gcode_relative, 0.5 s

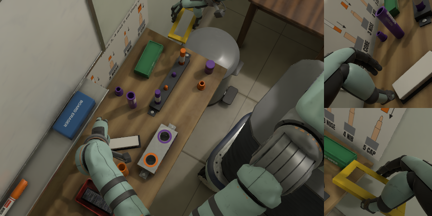R 525 -20 60, -11 36 -93, 94 34 2, 54, tips 12 10 104, 17 77 107, 3 76 105. L 455 410 49, 0 0 -100, -77 64 0, 43, tips 13 -11 104, 17 -67 105, 4 -67 105. Base. Camera 136 515 1234, 21 -23 -95, -74 -67 0

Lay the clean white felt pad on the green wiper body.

T1 G91 G1 X0.0 Y0.0 Z0.0 A0.0 B0.0 C0.0 S38.6
T2 G91 G1 X-12.6 Y-7.8 Z0.0
